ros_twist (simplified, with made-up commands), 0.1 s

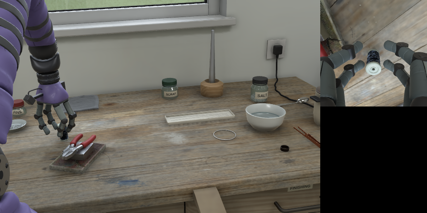R 395 463 45, 0 0 -100, -34 94 0, 33, tips 18 -24 147, 18 24 147, -18 25 146, -18 -24 146. Camera 12 -421 474, 62 69 -38, 73 -68 -4

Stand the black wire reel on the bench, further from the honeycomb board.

twist: {linear: {x: 0.000, y: 0.000, z: 0.000}, angular: {x: 0.00, y: 0.00, z: 0.00}}
gripper: {position: 0.031}
thumb: {thumb_x: 0.000, thumb_y: -0.013, thumb_z: 0.005}
index: {index_x: 0.000, index_y: 0.026, index_z: 0.005}
middle: {middle_x: 0.000, middle_y: 0.020, middle_z: 0.005}
ring: {ring_x: 0.000, ring_y: -0.027, ring_z: 0.005}
